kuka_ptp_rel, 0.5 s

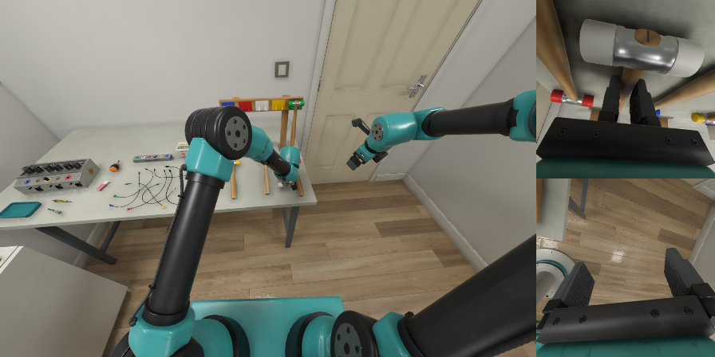R joints 14 12 111 147 -30 -27, 550 -365 240, 43 -9 -90, 48 -82 31, 94. L joints -29 58 102 -77 32 -75, 675 -91 29, 41 6 -91, -15 99 0, 17. Camera 49 -2 680, 67 -2 -74, -2 -100 0

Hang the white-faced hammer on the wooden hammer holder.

L: PTP_REL {A1 0.03, A2 -6.87, A3 3.97, A4 -6.11, A5 -2.37, A6 37.08}
L: GRIP(0.0)
